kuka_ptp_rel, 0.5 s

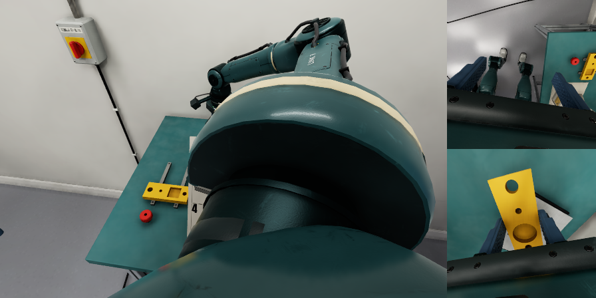R joints 50 94 -81 80 99 -60 107, 301 -634 79, 2 0 -100, 83 -56 2, 54. L joints 80 8 -66 93 81 -113 82, 416 -20 287, 0 0 -100, 0 -100 0, 110. Torso joints 451. Base. Head -68 44. Camera 60 -76 582, 27 -66 -70, -93 -38 0

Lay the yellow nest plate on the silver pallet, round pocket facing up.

R: PTP_REL {A1 -2.20, A2 -0.72, A3 -0.12, A4 -10.59, A5 5.88, A6 -0.40, A7 23.46}
R: GRIP(43.9)
L: PTP_REL {A1 -0.01, A2 0.03, A3 0.01, A4 0.06, A5 0.01, A6 -0.01, A7 0.02}
